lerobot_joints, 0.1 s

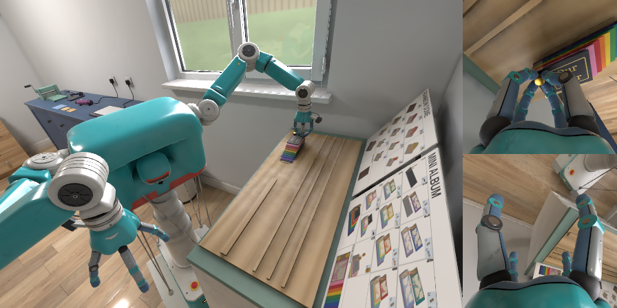R joints 88 46 -47 98 -84 115 162, 456 -163 208, -1 -1 -100, 0 100 -1, 126, tips 0 -73 123, 72 0 123, 0 72 123, -72 0 123. L joints 41 127 -73 101 121 -58 106, 245 664 66, -1 1 -100, 59 -80 -1, 11, tips 0 12 123, 13 0 123, 0 -12 123, -11 0 123. Torso joints 325. Base. Camera 814 -109 611, -70 44 -56, 60 79 -13
{"right_j1.pos": 87.7, "right_j2.pos": 45.8, "right_j3.pos": -46.7, "right_j4.pos": 97.7, "right_j5.pos": -84.1, "right_j6.pos": 114.9, "right_j7.pos": 161.6, "right_grip.pos": 100, "right_thumb_x.pos": 0.0, "right_thumb_y.pos": -72.6, "right_thumb_z.pos": 123.2, "right_index_x.pos": 72.4, "right_index_y.pos": 0.0, "right_index_z.pos": 123.3, "right_middle_x.pos": 0.0, "right_middle_y.pos": 72.4, "right_middle_z.pos": 123.3, "right_ring_x.pos": -72.4, "right_ring_y.pos": 0.0, "right_ring_z.pos": 123.3, "left_j1.pos": 41.3, "left_j2.pos": 126.8, "left_j3.pos": -73.4, "left_j4.pos": 100.6, "left_j5.pos": 121.1, "left_j6.pos": -58.4, "left_j7.pos": 106.5, "left_grip.pos": 8, "left_thumb_x.pos": 0.0, "left_thumb_y.pos": 12.0, "left_thumb_z.pos": 123.0, "left_index_x.pos": 12.8, "left_index_y.pos": 0.0, "left_index_z.pos": 123.3, "left_middle_x.pos": 0.0, "left_middle_y.pos": -12.0, "left_middle_z.pos": 123.2, "left_ring_x.pos": -11.2, "left_ring_y.pos": 0.0, "left_ring_z.pos": 122.8, "t1.pos": 324.7, "forward.pos": 0.0, "left.pos": 0.0, "turn_left.pos": 0.0}

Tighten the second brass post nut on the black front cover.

{"right_j1.pos": 87.6, "right_j2.pos": 45.8, "right_j3.pos": -46.7, "right_j4.pos": 97.7, "right_j5.pos": -84.1, "right_j6.pos": 114.9, "right_j7.pos": 161.6, "right_grip.pos": 100, "right_thumb_x.pos": 0.0, "right_thumb_y.pos": -72.5, "right_thumb_z.pos": 123.2, "right_index_x.pos": 72.3, "right_index_y.pos": 0.0, "right_index_z.pos": 123.3, "right_middle_x.pos": 0.0, "right_middle_y.pos": 72.3, "right_middle_z.pos": 123.3, "right_ring_x.pos": -72.3, "right_ring_y.pos": 0.0, "right_ring_z.pos": 123.3, "left_j1.pos": 44.0, "left_j2.pos": 126.6, "left_j3.pos": -75.4, "left_j4.pos": 100.6, "left_j5.pos": 120.2, "left_j6.pos": -59.2, "left_j7.pos": 78.8, "left_grip.pos": 0, "left_thumb_x.pos": 0.0, "left_thumb_y.pos": 5.2, "left_thumb_z.pos": 119.4, "left_index_x.pos": 1.4, "left_index_y.pos": 0.0, "left_index_z.pos": 117.7, "left_middle_x.pos": 0.0, "left_middle_y.pos": -1.2, "left_middle_z.pos": 117.5, "left_ring_x.pos": -2.5, "left_ring_y.pos": 0.0, "left_ring_z.pos": 118.0, "t1.pos": 324.7, "forward.pos": -0.1, "left.pos": 0.2, "turn_left.pos": 0.0}
